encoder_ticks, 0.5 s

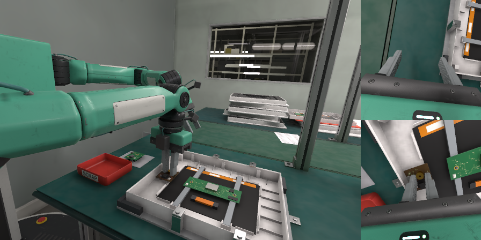R joints 81 14 -83 78 -99 92 -1, 645 -1 35, 0 0 -100, 90 -43 -1, 17. L joints 86 49 -87 104 -114 66 44, 689 219 99, 51 -14 -85, -26 -96 0, 76. Torso joints 493. Base. Camera 745 -466 308, -15 96 -25, 98 17 5
2969,2203,1100,2934,917,3097,2036,17,3030,2605,1055,3227,750,2799,2548,76,493,0,0,2048

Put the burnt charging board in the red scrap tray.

2963,2173,1111,2897,904,3104,2027,17,3030,2604,1055,3227,749,2798,2549,76,493,0,0,2048
